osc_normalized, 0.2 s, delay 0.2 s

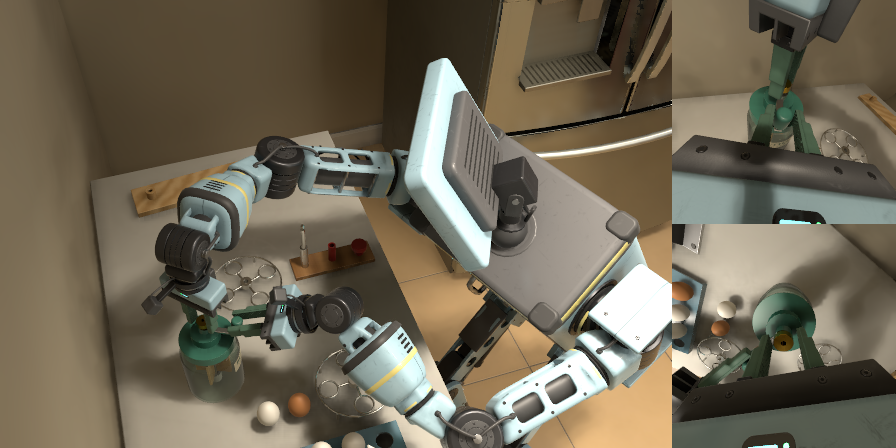R 633 -281 207, -1 1 -100, 36 -93 -1, 36. L 584 -238 202, 60 -69 -39, -75 -66 2, 26. Base. Camera 954 520 1372, -42 -53 -74, -77 64 -1

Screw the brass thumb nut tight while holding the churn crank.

[0.002, 0.001, 0.003, 0.005, 0.003, 0.671, 0.35, 0.000, 0.000, 0.000, 0.000, 0.000, 0.000, 0.53, 0.000, 0.000, 0.000]
